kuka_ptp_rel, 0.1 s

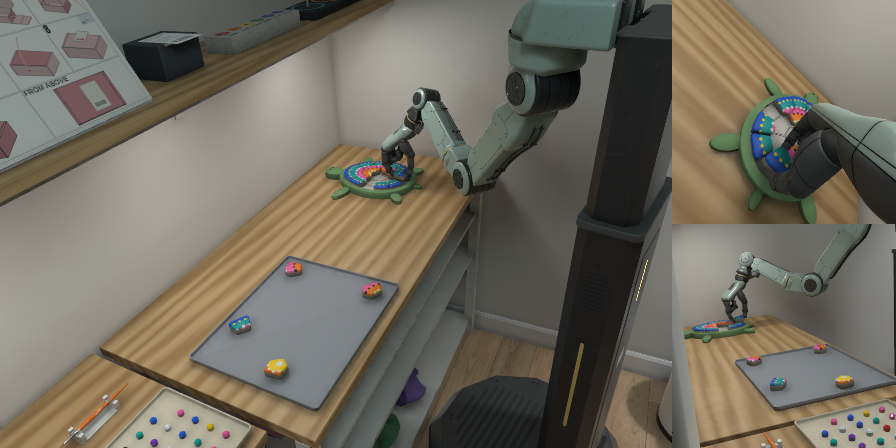R joints 35 32 84 23 -98 -47, 622 -280 63, -15 -5 -99, 93 32 -16, 25, tips 18 25 148, 20 84 150, 8 54 75, -14 51 68. Torso joints 626. Base. Camera -294 1056 893, 57 -62 -53, -77 -63 -9

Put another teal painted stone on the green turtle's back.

PTP_REL {A1 0.08, A2 -0.33, A3 -0.27, A4 0.17, A5 0.74, A6 -0.21}
GRIP(9.8)
